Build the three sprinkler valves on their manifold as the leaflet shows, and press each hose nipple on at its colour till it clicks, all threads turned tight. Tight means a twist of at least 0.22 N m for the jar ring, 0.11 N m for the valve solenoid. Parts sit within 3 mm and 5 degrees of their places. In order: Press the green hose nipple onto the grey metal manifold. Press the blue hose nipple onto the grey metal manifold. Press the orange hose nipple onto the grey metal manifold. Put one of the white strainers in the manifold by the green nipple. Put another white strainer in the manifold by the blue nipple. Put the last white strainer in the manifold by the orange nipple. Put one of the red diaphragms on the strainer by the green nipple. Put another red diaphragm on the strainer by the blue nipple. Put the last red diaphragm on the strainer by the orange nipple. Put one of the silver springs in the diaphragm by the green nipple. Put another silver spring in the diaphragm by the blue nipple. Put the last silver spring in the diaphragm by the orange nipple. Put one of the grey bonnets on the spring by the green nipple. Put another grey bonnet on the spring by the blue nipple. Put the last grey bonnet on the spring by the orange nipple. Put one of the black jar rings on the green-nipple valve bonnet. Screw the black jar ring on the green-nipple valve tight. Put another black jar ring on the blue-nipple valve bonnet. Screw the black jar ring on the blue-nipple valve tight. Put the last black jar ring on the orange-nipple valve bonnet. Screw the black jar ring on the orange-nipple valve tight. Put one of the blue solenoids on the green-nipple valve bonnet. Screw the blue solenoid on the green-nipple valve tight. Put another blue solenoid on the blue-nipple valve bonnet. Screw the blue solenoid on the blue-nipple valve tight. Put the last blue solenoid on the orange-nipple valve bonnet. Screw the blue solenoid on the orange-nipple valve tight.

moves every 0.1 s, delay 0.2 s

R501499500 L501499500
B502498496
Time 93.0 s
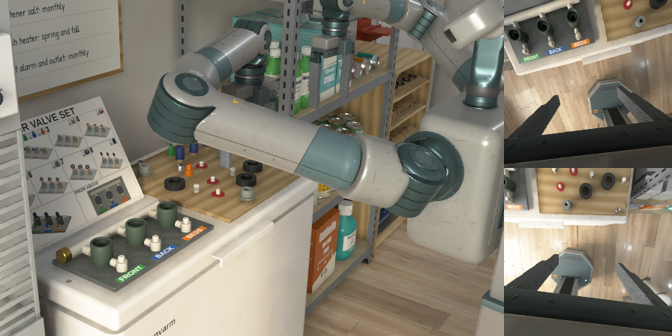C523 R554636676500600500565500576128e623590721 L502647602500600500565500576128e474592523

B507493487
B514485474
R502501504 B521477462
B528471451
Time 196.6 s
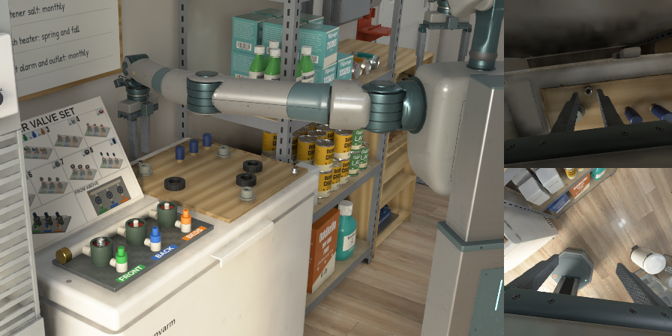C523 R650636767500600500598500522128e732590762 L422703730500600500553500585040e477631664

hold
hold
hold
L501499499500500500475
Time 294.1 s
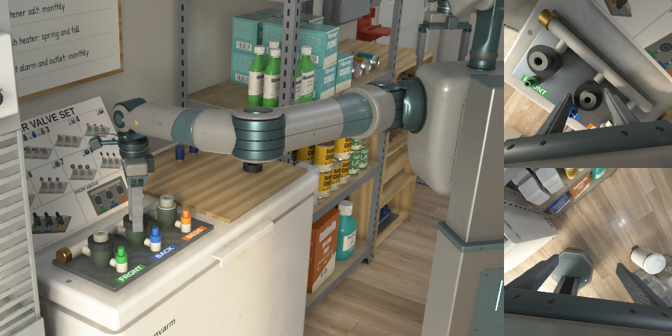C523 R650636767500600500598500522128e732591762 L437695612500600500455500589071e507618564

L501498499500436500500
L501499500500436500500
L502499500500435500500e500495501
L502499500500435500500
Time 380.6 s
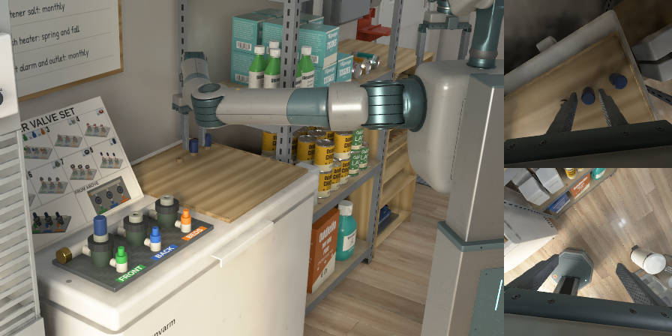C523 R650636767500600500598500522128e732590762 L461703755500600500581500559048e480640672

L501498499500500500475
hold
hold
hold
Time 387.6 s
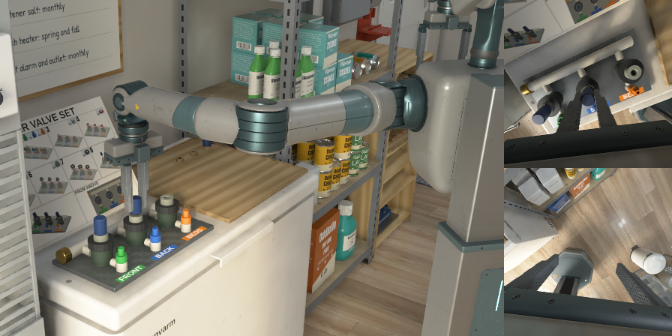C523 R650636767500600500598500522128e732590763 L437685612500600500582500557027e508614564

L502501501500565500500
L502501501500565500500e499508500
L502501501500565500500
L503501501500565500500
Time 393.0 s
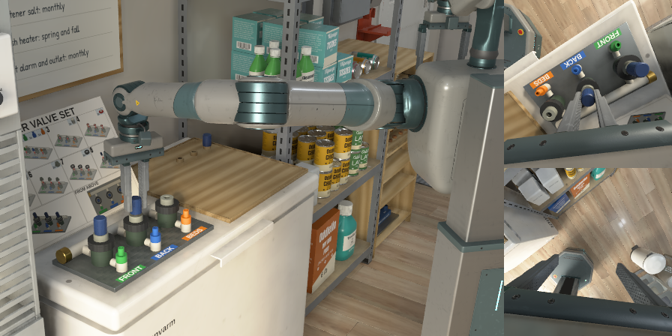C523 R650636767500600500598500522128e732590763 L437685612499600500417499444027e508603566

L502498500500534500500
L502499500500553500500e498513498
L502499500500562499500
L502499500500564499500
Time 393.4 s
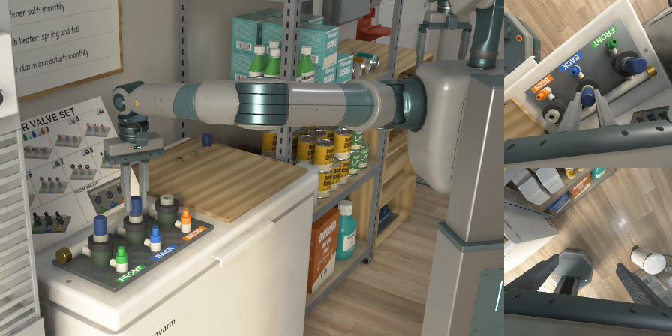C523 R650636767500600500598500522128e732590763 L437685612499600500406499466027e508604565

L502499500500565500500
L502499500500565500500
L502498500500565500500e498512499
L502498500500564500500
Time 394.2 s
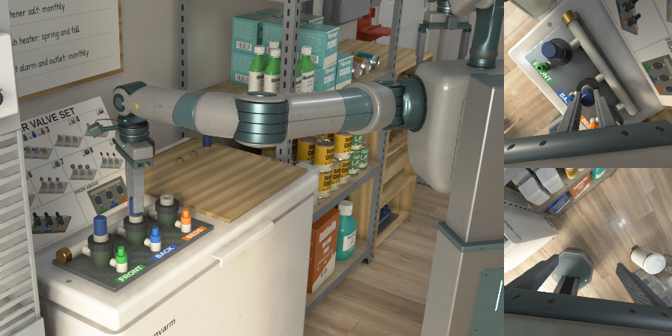C523 R650636767500600500598500522128e732590763 L437686612500600500471500596027e508611564

L502498500500565500500
L502498500500564500500
L502498500500564500500e499508500
L502498500500564500500
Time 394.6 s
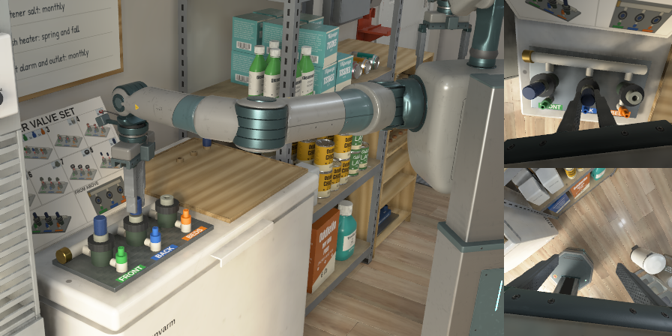C523 R650636767500600500598500522128e732590763 L437686612500600500550500586027e508613564

L502498500500565500500
L502498500500565500500
L502498500500565500500e499508500
L502498500500565500500
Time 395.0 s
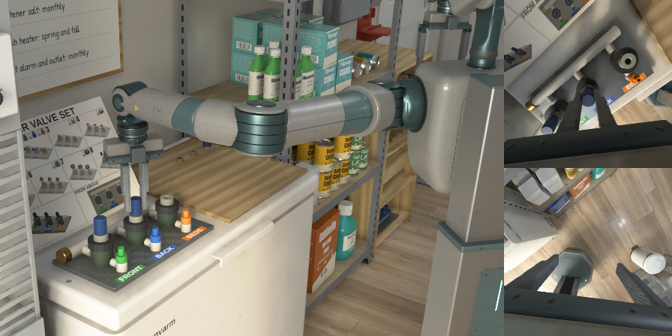C523 R650636767500600500598500522128e732590763 L437686612500600500597500523027e507615564

L502498500500564500500
L502498500500564500500
L502498500500565500500
L502498500500565500500e500505500
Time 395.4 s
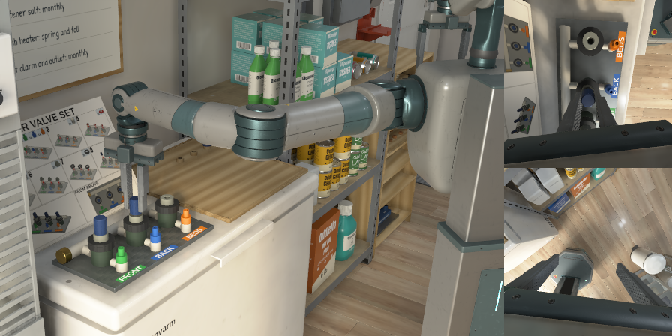C523 R650636767500600500598500522128e732590763 L437686612500600500588500453027e507617563

L502498500500565500500
L502498500500564500500
L502498500500564500500e498505501
L502498500501552500500
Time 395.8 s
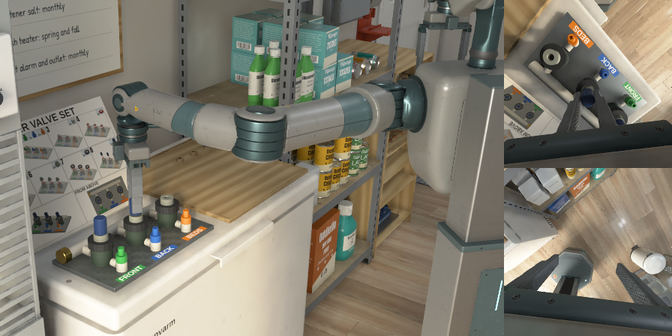C523 R650636767500600500598500522128e732591762 L437686612500600500516500401027e507618563

L502498500501531500500
hold
L502498500500503500500
hold
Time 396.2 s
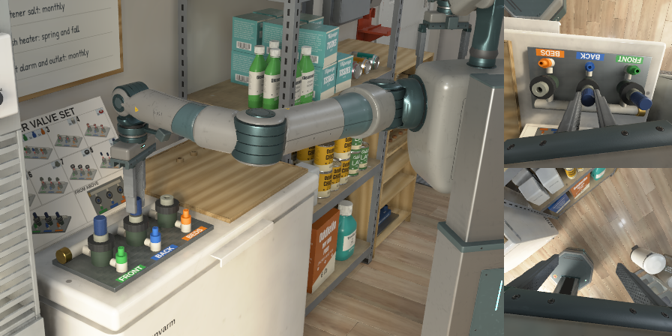C523 R650636767500600500598500522128e732590763 L437686612500600500460500408027e507619563

hold
L502498500500499500511
hold
hold
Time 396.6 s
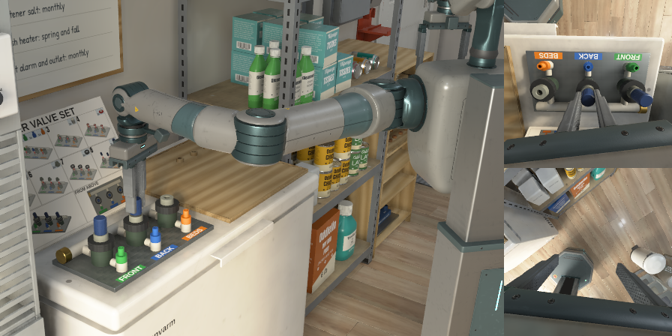C523 R650636767500600500598500522128e732590763 L437686612500600500459500409032e507619563

hold
L501499499500488500500
L501499499501466500500
L502499499501447500500
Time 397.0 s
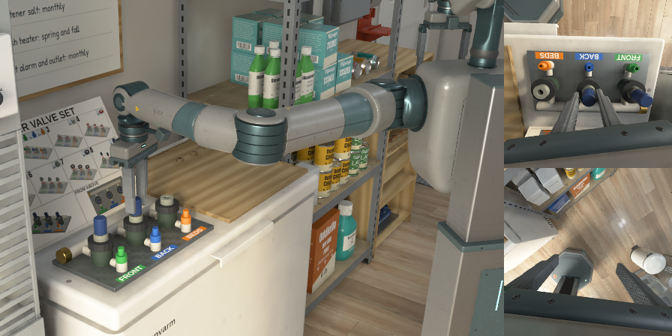C523 R650636767500600500598500522128e732590763 L438686612500600500460500408038e507619563

L502499499500438500500e499499501
L501499500500436500500
L501498500500436500500
L501498500500436500500e499498501
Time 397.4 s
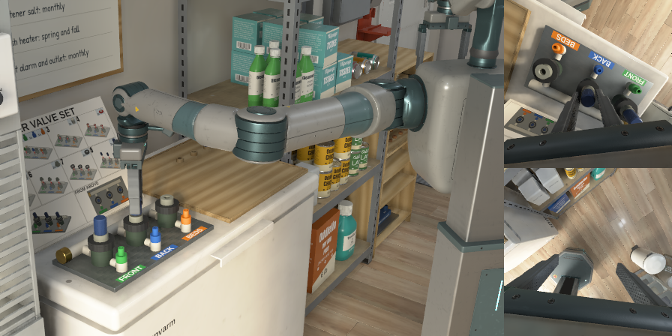C523 R650636767500600500598500522128e732590763 L438686612500600500524500403038e507618563

L501498499500436500500
L501499499500436500500
L501499499500435500500
L501499499500435500500e498496502
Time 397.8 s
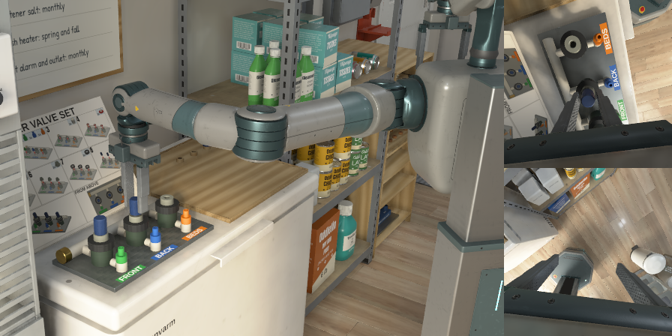C523 R650636767500600500598500522128e732590763 L438686612500600500587500450038e507617563

L501499500500436500500
L501499500500436500500
L502499499500436500500e498496502
L502498499500435500500
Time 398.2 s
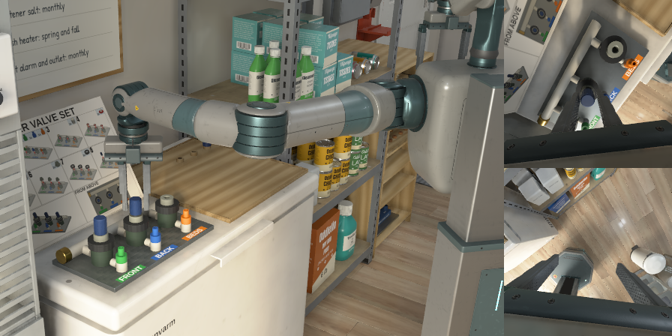C523 R650636767500600500598500522128e732590763 L437686612500600500598500520038e507616563

L502498499500435500500
L501499499500436500500e499494502
L501499499500436500500
L501499500500436500500
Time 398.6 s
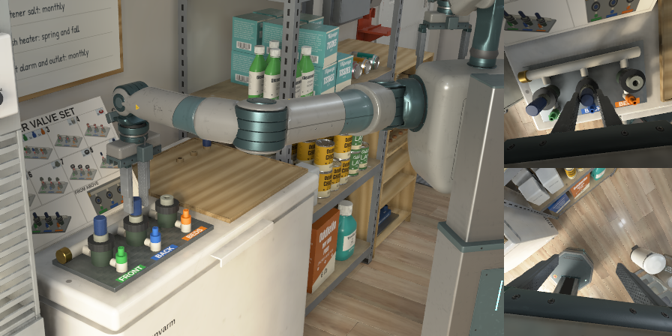C523 R650636767500600500598500522128e732590763 L438686612500600500543500590038e508613564

L501498500500435500500e500496501
L501499500500435500500
L501499499500436501500
L501499499500436501500
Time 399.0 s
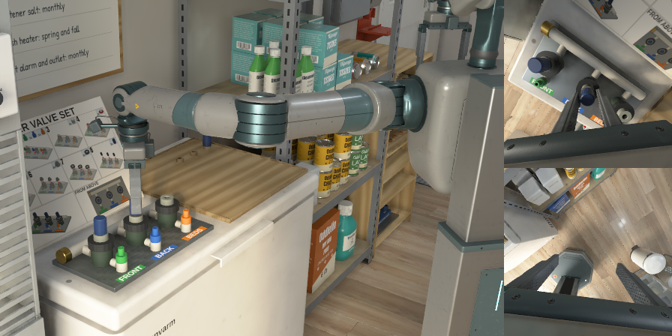C523 R650636767500600500598500522128e732590763 L438686612500600500474500596038e507611564

L502498499501436500500e499493502
L501498499501435500500
L501499499500435500500
L501499499500436500500e499492503
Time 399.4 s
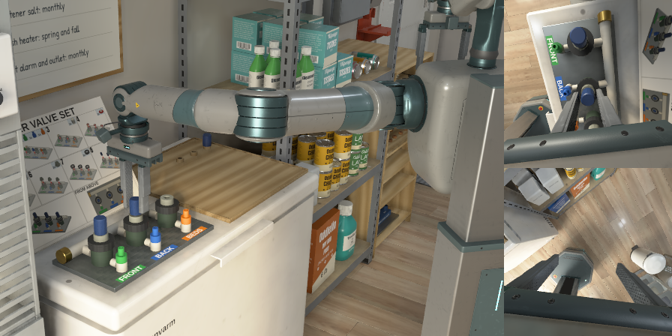C523 R650636767500600500598500522128e732590763 L438686612500600500407500538038e508608565

L502499500500436501500
L501498500500448501500
L501498499500469500500
hold
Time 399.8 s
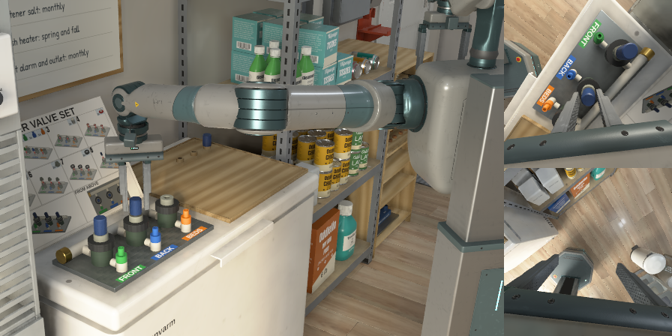C523 R650636767500600500598500522128e732590763 L438686612500600500409500459038e508604566

L501499499
hold
hold
L502499499500500501485
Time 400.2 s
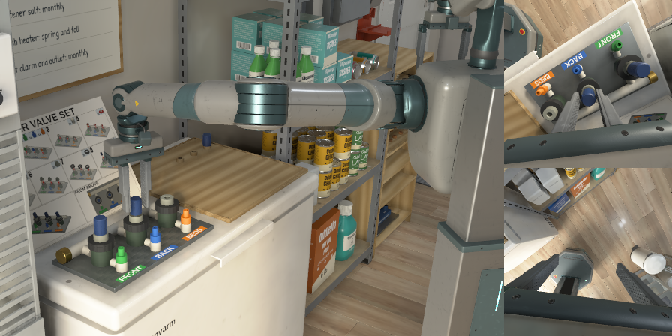C523 R650636767500600500598500522128e732590763 L437686612500600500418500443038e507603566

hold
L502499500
hold
L502499500500513500500
L502499500500534500500e499510498
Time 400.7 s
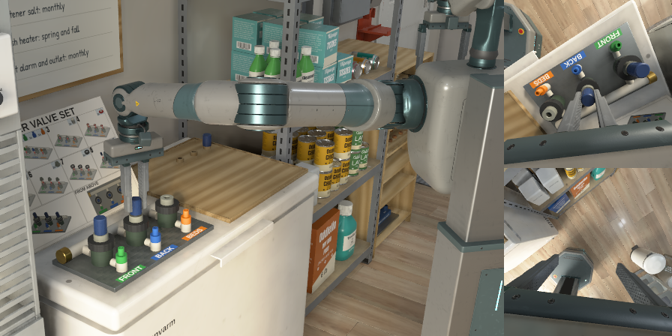C523 R650636767500600500598500522128e732590763 L437686612500600500418500443027e508603566

L502499500500553500500
L502499500500562500500
L502499500500565500500
L502499500500565500500e498512499
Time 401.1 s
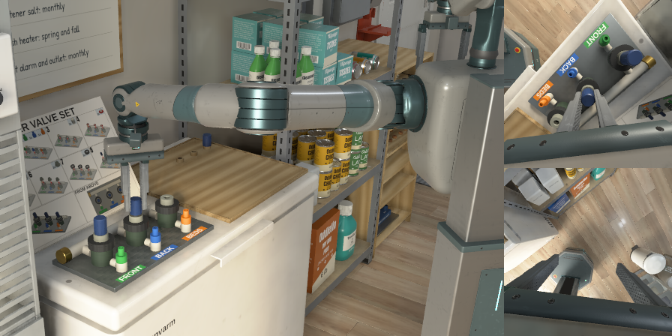C523 R650636767500600500598500522128e732590763 L437686612500600500403500474027e508606565

L502499500500565500500
L502499500500565500500
L502499500500565500500
L502499500500565500500
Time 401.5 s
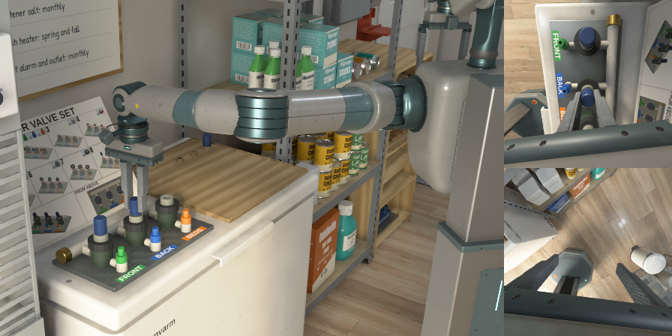C523 R650636767500600500598500522128e732590763 L437686612500600500421500561027e508610564

L502499500500565500500e498509500
L502499500500565500500
L502499500500565500500
L502499500500565500500e499507500
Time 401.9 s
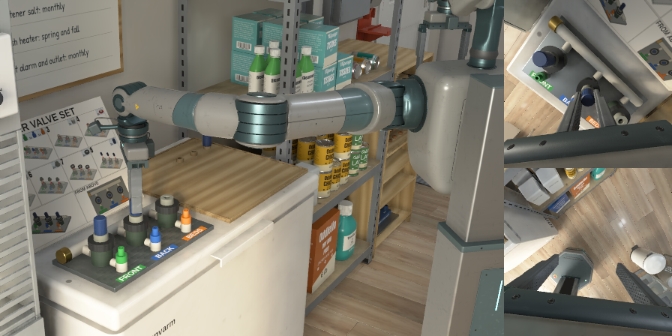C523 R650636767500600500598500522128e732590763 L437686612500600500491500600027e508612564

L502499500500565500500
L502499500500565500500
L502499500500565500500e499507500
L502499500500565500500
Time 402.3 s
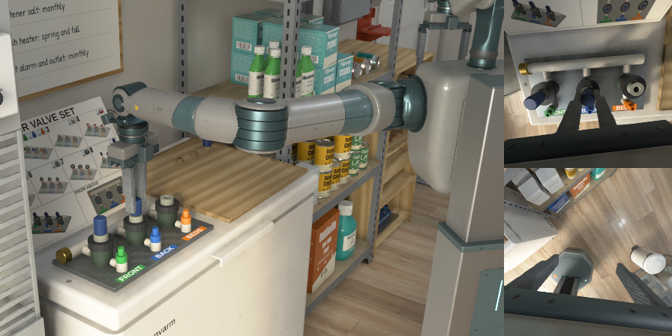C523 R650636767500600500598500522128e732590763 L437686612500600500558500581027e508614564

L502499500500565500500
L502499500500565500500e499507500
L502499500500565500500
L502499500500565500500
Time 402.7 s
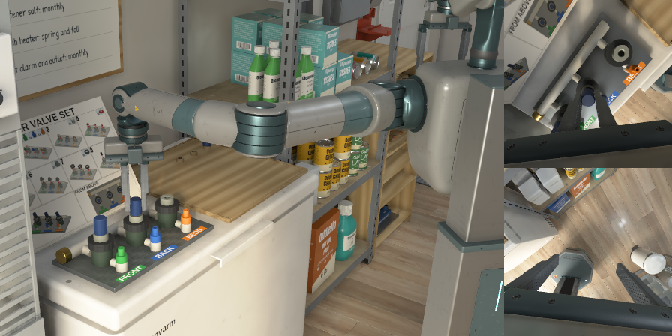C523 R650636767500600500598500522128e732590763 L437686612500600500599500513027e507616564

L502499500500565500500
L502499500500565500500e500505500
L502499500500565500500
L502499500500565500500
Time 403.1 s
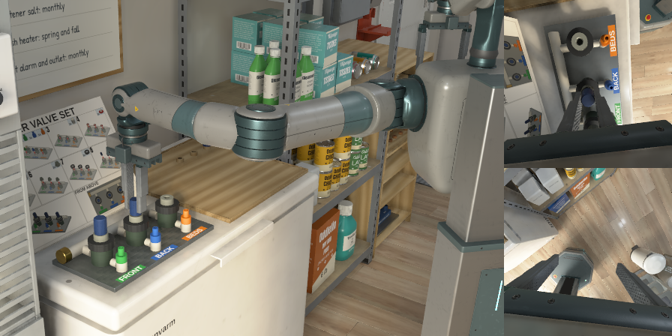C523 R650636767500600500598500522128e732590763 L437686612500600500570500429027e507617563

L502499500500565500500e498505501
L502499500500565500500
L502499500500553500500
L502499500500531500500
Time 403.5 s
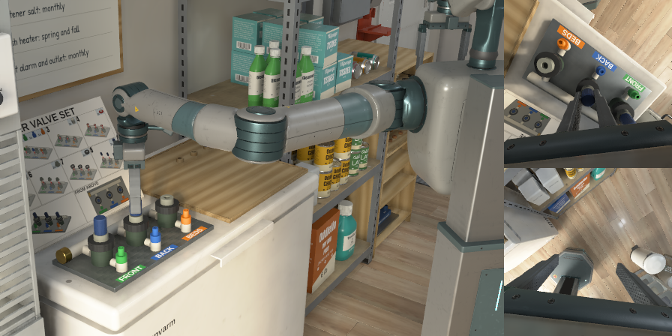C523 R650636767500600500598500522128e732590763 L437686612500600500496500400027e507619563

hold
L502498500500503500500
hold
hold
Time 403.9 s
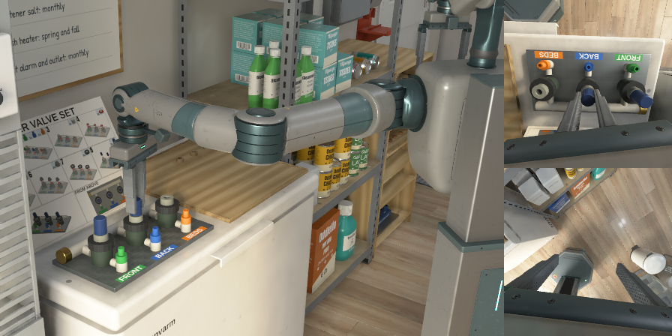C523 R650636767500600500598500522128e732590763 L437686612500600500460500408027e507619563

L502498500500500500511
hold
hold
hold
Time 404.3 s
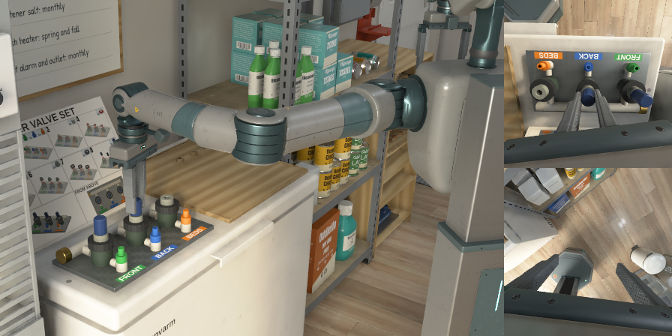C523 R650636767500600500598500522128e732590763 L437686612500600500459500409038e507619563

L501500499500489500500
L501500499500469500500e499501501
L501499500500451500500
L501498500501443500500
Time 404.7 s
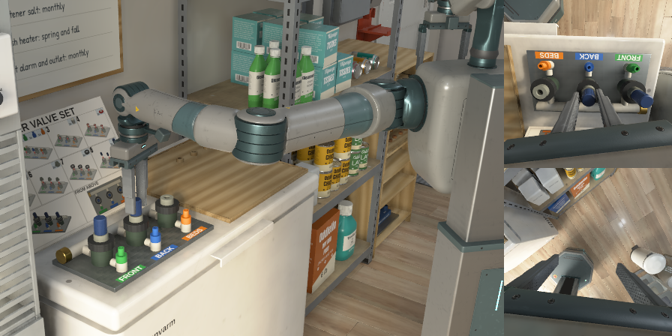C523 R650636767500600500598500522128e732590763 L438686612500600500467500406038e507619563

L501498500500441500500e499498501
L502499499500440500500
L501499499500440500500
L501499499500440501500e499498501
